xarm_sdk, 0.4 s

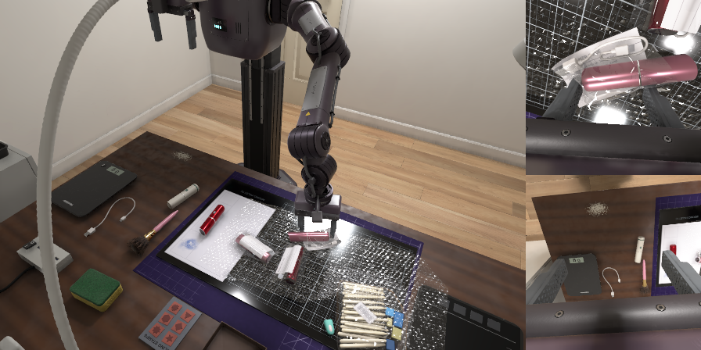R 442 39 417, 0 0 -100, 0 100 0, 110. L 539 542 27, -4 8 -100, 27 -96 -9, 70. Camera 1142 708 716, -68 -38 -63, -50 87 1
right.set_servo_cartesian([441.8, 39.2, 416.8, -179.9, -0.1, 179.9])
right.set_gripper_position(850)
left.set_servo_cartesian([538.9, 541.5, 27.5, -175.0, 1.2, 15.7])
left.set_gripper_position(540)

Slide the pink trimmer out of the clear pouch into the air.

right.set_servo_cartesian([442.4, 39.1, 416.7, -179.8, -0.1, 179.9])
left.set_servo_cartesian([539.4, 538.8, 22.2, -174.4, 1.4, 15.6])
left.set_gripper_position(466)
